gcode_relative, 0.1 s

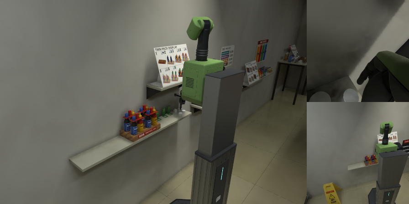R 600 -495 46, 11 -1 -99, 65 -75 9, 32, tips 15 15 125, 15 79 126, 6 43 74, -10 40 66. Base. Camera -698 1022 844, 69 -62 -36, -66 -75 2

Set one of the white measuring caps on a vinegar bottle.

G91 G1 X0.2 Y0.1 Z-5.8 A0.3 B0.1 C0.2 S23.1
